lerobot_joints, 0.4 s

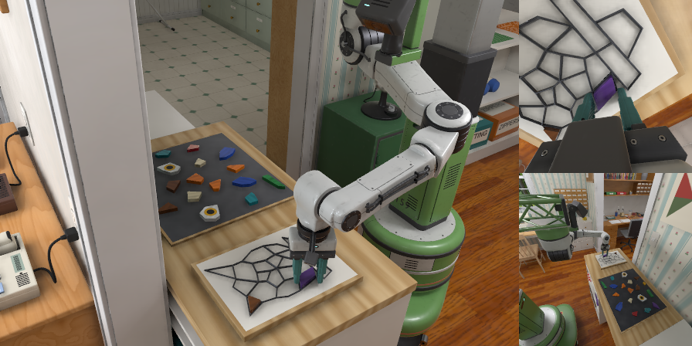R joints -83 80 100 80 -82 -78 121, 735 334 39, 0 0 -100, -87 50 0, 41. Torso joints 448. Base. Camera 1259 920 818, -46 -70 -55, -84 54 3
{"j1.pos": -82.6, "j2.pos": 79.8, "j3.pos": 100.3, "j4.pos": 79.8, "j5.pos": -81.6, "j6.pos": -78.2, "j7.pos": 120.7, "grip.pos": 44, "t1.pos": 447.5, "forward.pos": 0.0, "left.pos": 0.0, "turn_left.pos": 0.0}

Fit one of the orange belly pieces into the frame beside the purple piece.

{"j1.pos": -82.7, "j2.pos": 81.6, "j3.pos": 98.7, "j4.pos": 85.2, "j5.pos": -82.3, "j6.pos": -80.7, "j7.pos": 115.9, "grip.pos": 44, "t1.pos": 447.5, "forward.pos": 0.0, "left.pos": 0.0, "turn_left.pos": 0.0}
